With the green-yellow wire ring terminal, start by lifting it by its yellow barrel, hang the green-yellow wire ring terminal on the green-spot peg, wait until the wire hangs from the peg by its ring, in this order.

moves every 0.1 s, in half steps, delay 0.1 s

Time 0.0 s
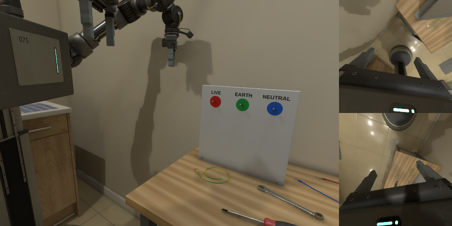C513 R457483370500600500507500600110e397393339 L502495472500600500493500400110e448425503

hold
B505500497
B517500490
B533499480
B546499472
L517508493 B553499469
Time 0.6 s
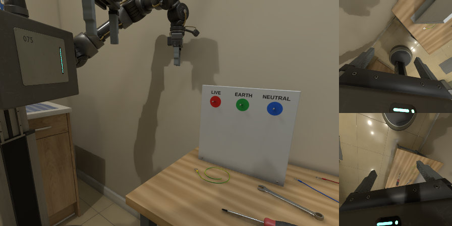C513 R466482364501600500512500599110e405393336 L516494464501600500488500401110e465425497

R511506495 B553499470
B547499471
B534499478
B517500489
R487494504
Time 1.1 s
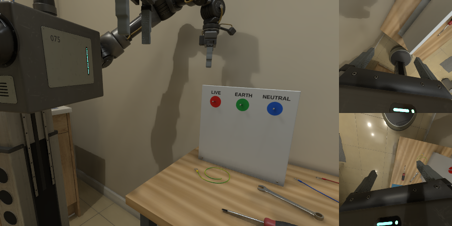C513 R484483351499600500521500598110e418393329 L542495446499600500479500402110e492425484

L488494508
hold
hold
hold
hold
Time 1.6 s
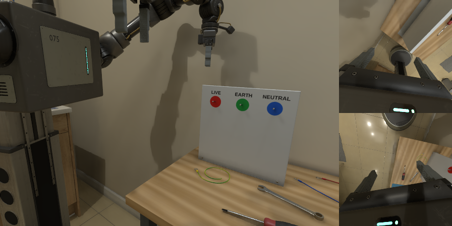C513 R483483352500600500521500598110e418393329 L541495447500600500480500402110e491425485

hold
hold
hold
hold
R514502512502506501460e519508492
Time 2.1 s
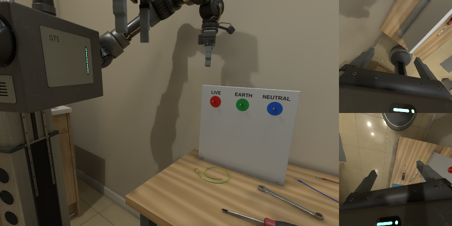C513 R482483352500600500521500598110e418393329 L540494447500600500480500402110e491425485

R529504527504514501460e539516484
R544508543509522502460e563528481
R556516554511526503460e580540482
R565528562512532505460e593550491
R570540565512534505460
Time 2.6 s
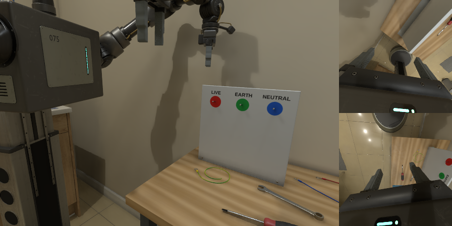C513 R494486363498600507539494592060e435401326 L541494447500600500480500402110e491425485

R568552567512536505460
R566560566512534507472
R560568561512534507500
R557576556512532507500
R553584551512532507500
